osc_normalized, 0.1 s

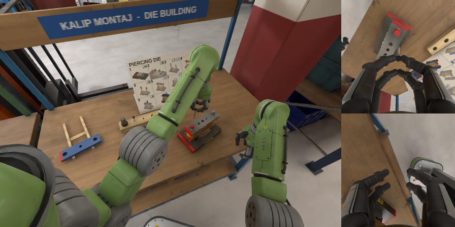R 502 -222 78, 0 0 -100, -96 -27 0, 38, tips 18 -26 146, 18 27 146, -18 27 147, -18 -27 147. L 579 19 221, 19 -3 -98, 19 98 1, 8, tips 18 12 147, 18 -12 147, -18 -7 146, -18 5 146. Base. Camera 109 18 708, 62 16 -76, 25 -97 0

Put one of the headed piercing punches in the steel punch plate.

[0.000, -0.002, -0.001, 0.000, 0.000, 0.000, 0.41, 0.000, 0.000, 0.000, 0.000, 0.000, 0.000, 0.000, 0.000, 0.000, 0.000, 0.000, 0.000, -0.007, -0.047, -0.035, 0.000, 0.000, 0.000, 1.00, 0.000, 0.000, 0.000, 0.000, 0.000, 0.000, 0.000, 0.000, 0.000, 0.000, 0.000, 0.000, 0.000, 0.000, 0.000]
